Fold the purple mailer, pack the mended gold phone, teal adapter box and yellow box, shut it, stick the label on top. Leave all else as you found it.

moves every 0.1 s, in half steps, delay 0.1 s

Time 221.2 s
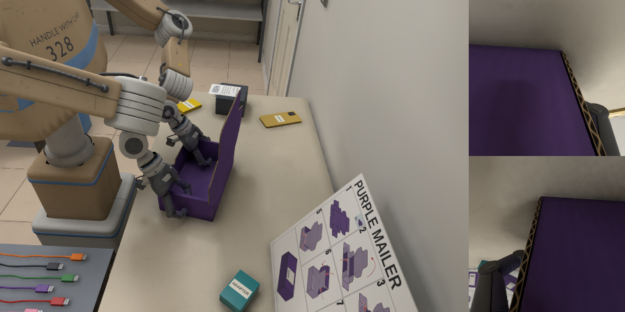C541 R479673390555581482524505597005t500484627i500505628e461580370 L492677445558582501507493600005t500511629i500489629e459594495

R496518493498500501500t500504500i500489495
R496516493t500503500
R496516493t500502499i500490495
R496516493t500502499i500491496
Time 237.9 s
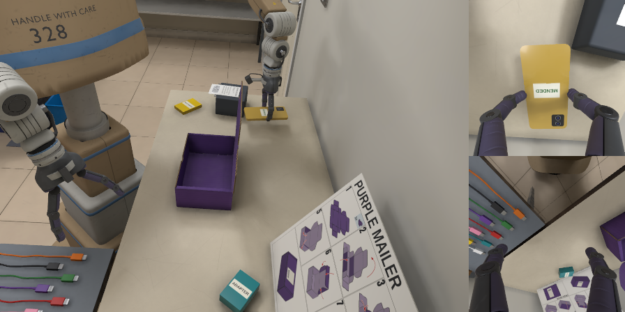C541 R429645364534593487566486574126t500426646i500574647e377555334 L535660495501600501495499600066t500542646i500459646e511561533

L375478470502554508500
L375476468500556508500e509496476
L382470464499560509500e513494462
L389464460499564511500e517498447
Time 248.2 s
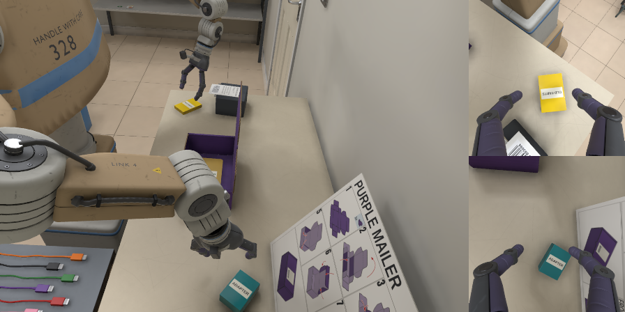C541 R505655345521594527597485480075t500453646i500545647e444564309 L467658521469591472435501576083t500550646i500451647e448562554

R529510451524560511500 L498498501
R527510454522558510500
R516506470514538506500
R503500489
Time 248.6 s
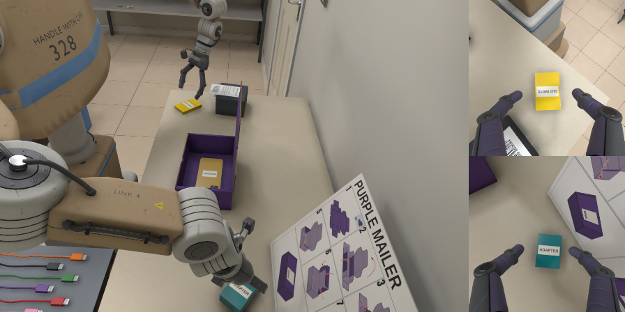C541 R511658335525591533580500441075t500454646i500545647e444569309 L467658522469591471433500574083t500550646i500451647e446562555

R497496499
hold
L497498499
hold
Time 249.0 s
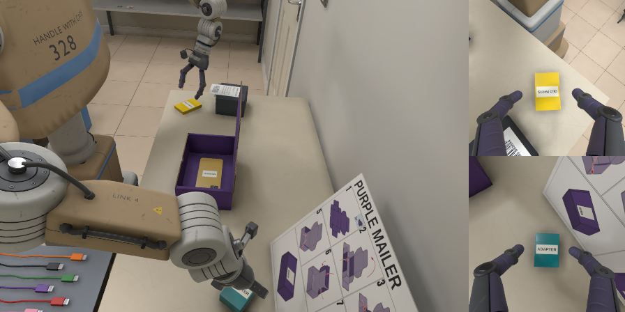C541 R512658335526591533579500439075t500454646i500545647e443570309 L467658522469591472433500574083t500550646i500451647e446562555

hold
R499496503 L496500501
hold
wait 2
R500524494
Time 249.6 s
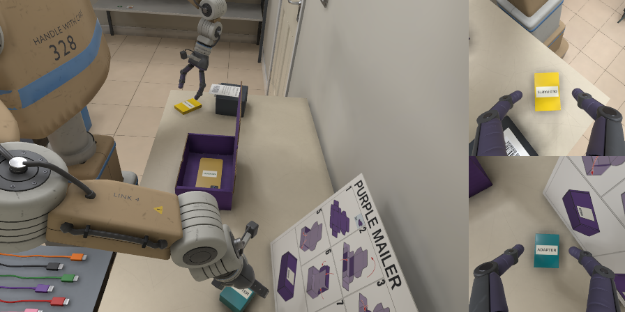C541 R512658335526591533579500439075t500454646i500545647e443570309 L466659522469591472433500574083t500550646i500451647e446562555

R505550490
R503560491
R501548496
R497534499
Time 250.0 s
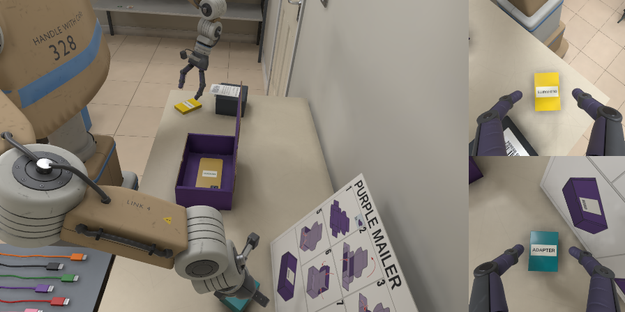C541 R513666334525591534579501439075t500454646i500545647e446575314 L466659522469591472433500574083t500550646i500451647e446562555

R496520499
R496508501
hold
hold
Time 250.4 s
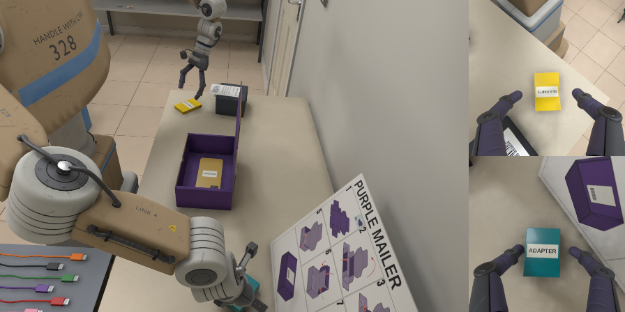C541 R513672333526591534579500439075t500454646i500545647e447578317 L466659522469591472433500574083t500550646i500451647e446562555

hold
R496496499t500511500i500489500
hold
Rt500511499i500488499
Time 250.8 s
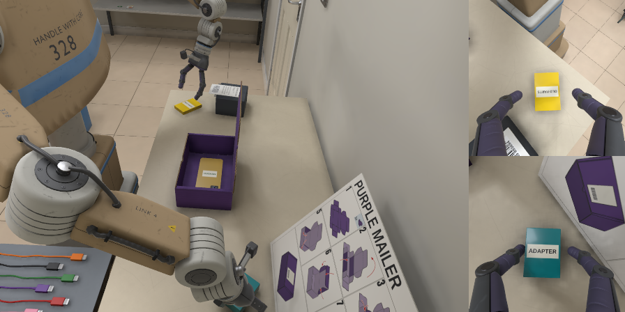C541 R513672334526591533579500439070t500456647i500543647e447578317 L466659522469591472433500574083t500550646i500451647e446562555

Rt500503499i500496499
Rt500507499i500490498
Rt500512498i500483496
R496494501t500514497i500480495
R496484501
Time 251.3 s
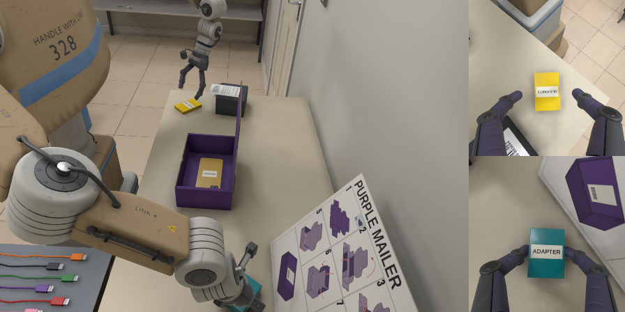C541 R513672333526591533579500439050t500466646i500533646e447578317 L466659522469591472433500574083t500550646i500451647e446562555

R496470499t500514497i500479495
R496452499e493470477
R496442501e492464475
R496458501502500499500e498476486
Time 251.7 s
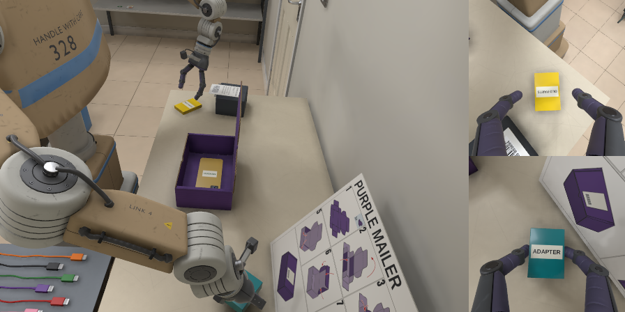C541 R513667333526591533579500439049t500467646i500532646e446575314 L466659522469591472433500574083t500550646i500451647e446563555

hold
hold
hold
hold
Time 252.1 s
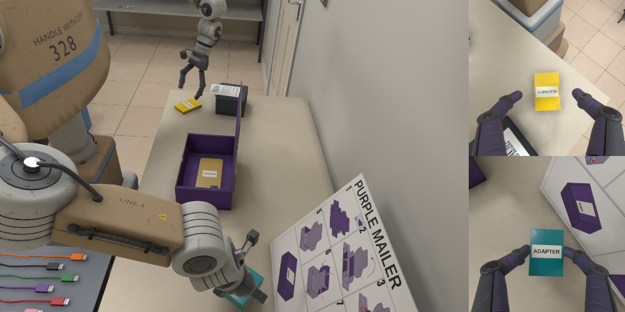C541 R513662333526590534579500439049t500467646i500532646e445571311 L466659522469591472433500574083t500550646i500451647e446563555

R475484541500490500500
R453470584500478500500
R441462605500470500500
R439464605500468500500
